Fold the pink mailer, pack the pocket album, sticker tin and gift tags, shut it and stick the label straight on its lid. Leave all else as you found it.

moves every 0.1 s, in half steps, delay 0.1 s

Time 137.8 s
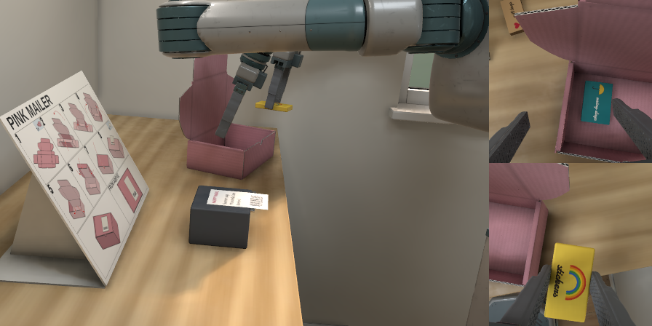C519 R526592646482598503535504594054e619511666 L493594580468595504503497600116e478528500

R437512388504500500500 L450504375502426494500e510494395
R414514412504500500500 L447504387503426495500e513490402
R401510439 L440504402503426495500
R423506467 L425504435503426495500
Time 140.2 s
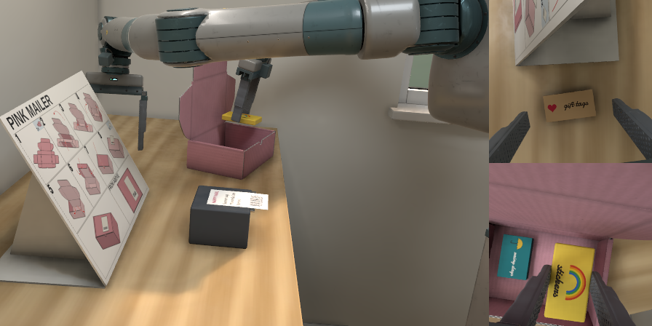C519 R504596622482598507535500594054e596514646 L430606562502598481401500489116e478531505

R498532496500504500500
R492568495500506500500
R489596495
R488598500
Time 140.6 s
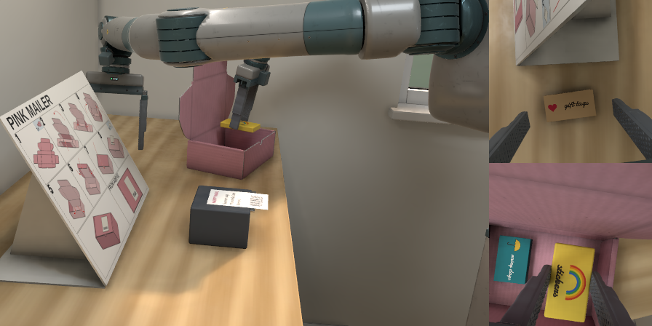C519 R503604621482598507537500593054e594517644 L430606562502598481401500489116e478531505

R493582503
R498564503 L504496500
R499542502
R500528500
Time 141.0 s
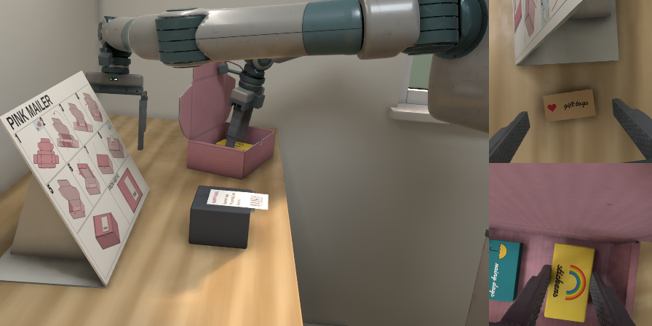C519 R501618622482598507538500593054e592527641 L430606562502598481401500489116e478531505

R500514500
R503506499500500500511
hold
hold
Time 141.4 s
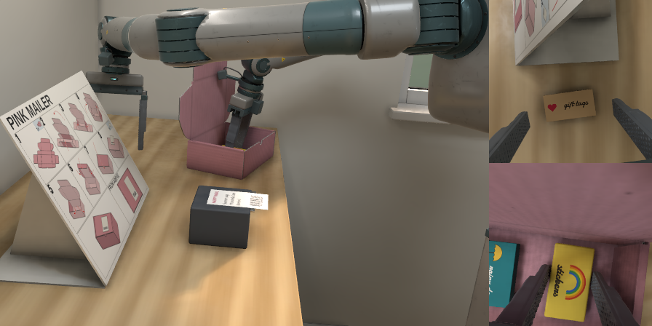C519 R500621622482598507538500593065e592530639 L430606562502598481401500489116e478531505

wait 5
R503496499
hold
hold
R504476498 L506530499
R507454497 L508562498500502500500
R512418496 L508578498
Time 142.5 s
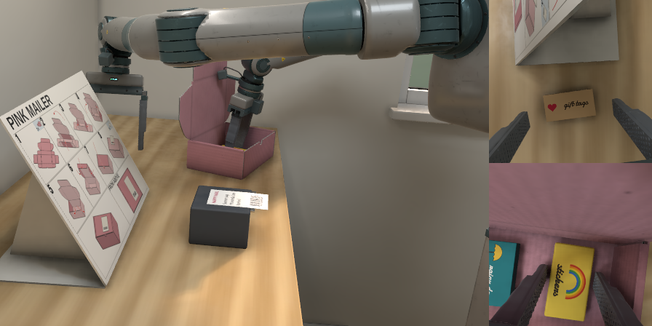C519 R501621621482598507538500593065e592530639 L430607562502598482401500489116e478532505

R515392495 L506566499
R516374494 L506548499
R519376493 L506532499
R513412494 L506516499
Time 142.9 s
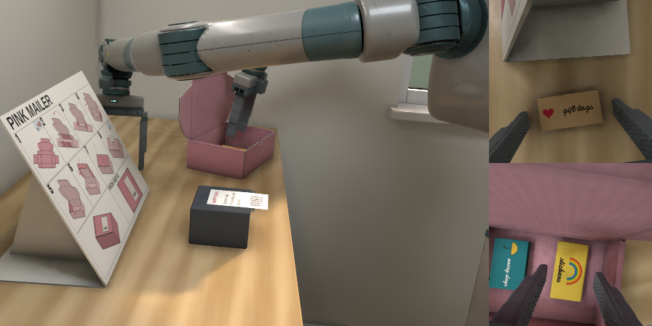C519 R502604621482598508538500593065e594519643 L431620562502598481401500490116e480538506

R509456497
hold
L502498501500500500460
L503496499500500500460
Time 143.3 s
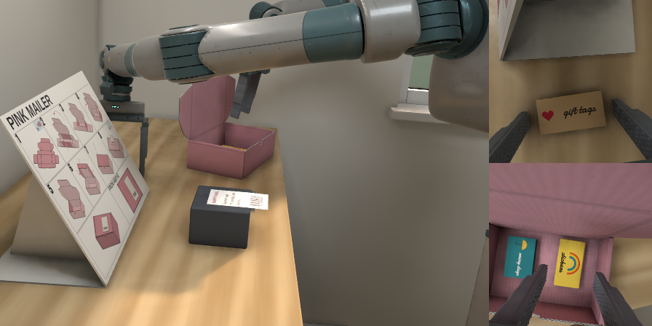C519 R504593620482598508538500593065e595512645 L431622562502598481401500490116e480539507

L503496499500500500460
L504496498500500500490
L503496499500500500490
L503496499500500500490
hold
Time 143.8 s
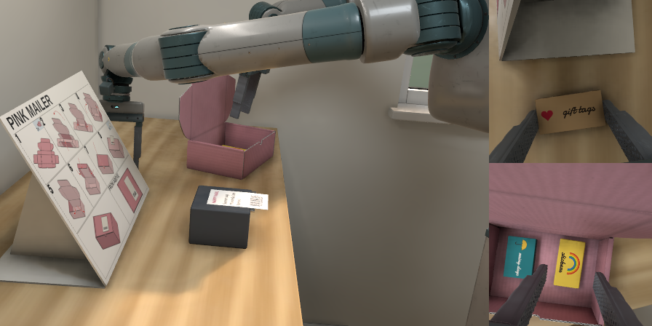C519 R504593620482598507538500593065e595512645 L431622562502598481401500490089e480539507

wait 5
L504496498
hold
hold
hold
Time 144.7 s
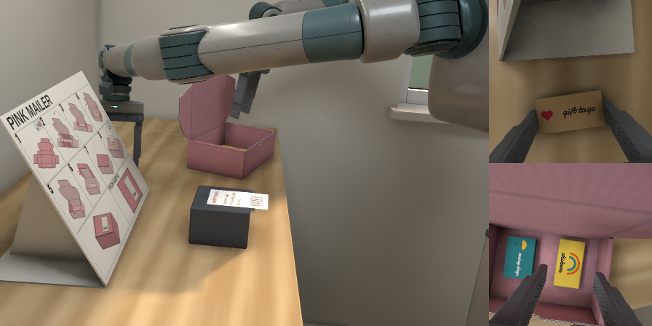C519 R504593620482598507538500593065e595512645 L431622562502598481401500490089e480539507

hold
R542496531e531492534 L502478501
R580496564e564488570 L501454503
R614496590e596484595 L501410503
R621498592e604490593 L509376501e488448492
